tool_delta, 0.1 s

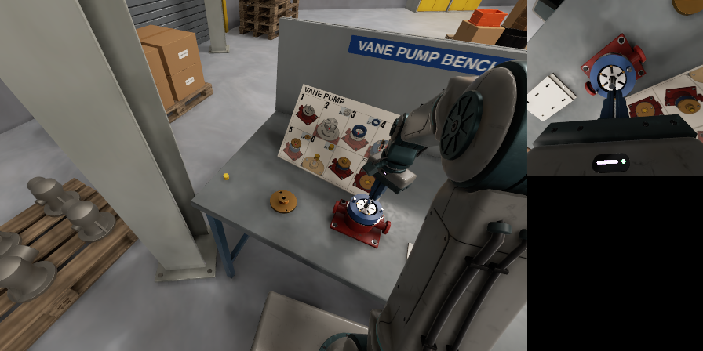R 327 521 405, 0 100 -1, -51 0 86, 3. Base. Camera 1516, 0 74 68, 100 0 0

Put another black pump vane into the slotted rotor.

R499496509500500500497 B500500500
